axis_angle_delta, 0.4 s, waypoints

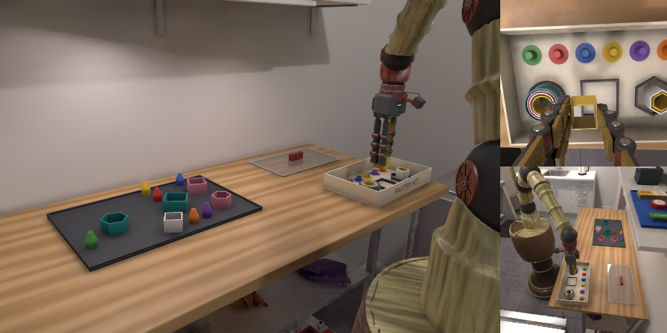R 261 -628 105, 0 2 -100, -37 -93 -2, 31. Base. Camera 125 512 446, 41 -85 -33, -90 -45 2

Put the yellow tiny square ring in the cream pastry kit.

position: -1.6 -2.3 -1.4; rotation: -0.96 0.28 -0.02 0.5; gripper: 2.1
base: 0.0 0.0 0.0
